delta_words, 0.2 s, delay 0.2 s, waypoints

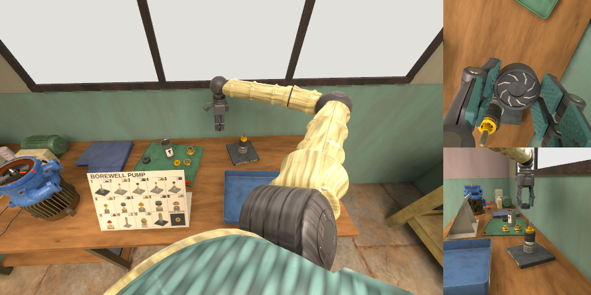R -15 613 783, -1 100 0, -8 0 100, 48. Base. Head -55 45. Camera 849, 0 72 70, 100 0 0

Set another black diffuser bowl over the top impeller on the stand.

R right 100 up 10 tipright 1 close 4 B500500500 E505499
